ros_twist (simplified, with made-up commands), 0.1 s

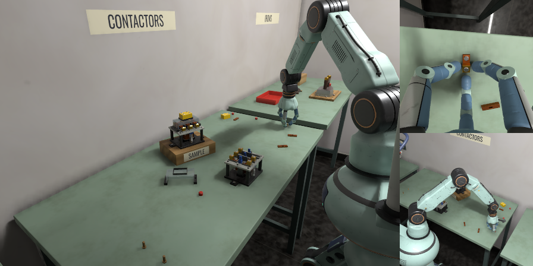R 350 -423 22, 1 -14 -99, -89 45 -7, 21, tips 0 -19 146, 16 10 146, -16 9 147. Base. Camera 3 807 512, 54 -74 -41, -81 -58 -3

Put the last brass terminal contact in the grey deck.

twist: {linear: {x: 0.000, y: 0.000, z: 0.000}, angular: {x: 0.00, y: 0.00, z: 0.00}}
gripper: {position: 0.021}
thumb: {thumb_x: 0.000, thumb_y: 0.000, thumb_z: 0.000}
index: {index_x: 0.000, index_y: 0.000, index_z: 0.000}
middle: {middle_x: 0.000, middle_y: 0.000, middle_z: 0.000}
cmd_vel: {linear: {x: 0.000, y: 0.000}, angular: {z: 0.00}}
